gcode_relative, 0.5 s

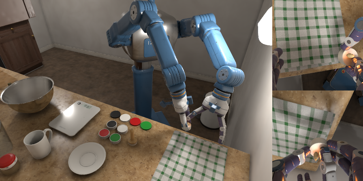R 673 -57 91, 23 23 -95, -87 48 -9, 28, tips 0 -21 145, 12 25 146, -12 24 147. L 721 -8 94, 16 -38 -91, -81 -57 10, 126, tips 0 76 145, 12 -74 147, -12 -74 147. Camera 1133 -395 658, -79 21 -58, 28 96 -3

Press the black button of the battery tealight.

T1 G91 G1 X-1.8 Y-21.1 Z12.8 A-0.3 B0.0 C-3.8 S13.5
T1 M100 (thumb) 0.0 -5.3 3.0
T1 M100 (index) 0.0 4.1 2.2
T1 M100 (middle) 0.0 4.3 1.6
T2 G91 G1 X-38.3 Y51.3 Z27.0 A-0.1 B-0.2 C0.2 S126.1
T2 M100 (thumb) 0.0 1.3 -0.2
